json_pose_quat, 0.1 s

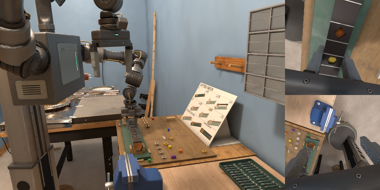R 381 -280 1342, 0 0 -100, -70 -72 0, 110. L 372 196 959, 0 0 -100, 98 21 0, 35. Base. Camera 502 -921 1417, -5 97 -23, 100 4 -4
{"right": {"position": [0.381, -0.280, 1.342], "rotation": [0.000, 0.926, -0.377, -0.001], "gripper": 0.110}, "left": {"position": [0.372, 0.196, 0.959], "rotation": [0.001, -0.627, -0.779, 0.001], "gripper": 0.035}, "base": [0.000, 0.000, 0.000]}

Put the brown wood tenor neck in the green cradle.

{"left": {"position": [0.372, 0.196, 0.955], "rotation": [0.000, -0.627, -0.779, 0.001], "gripper": 0.000}}
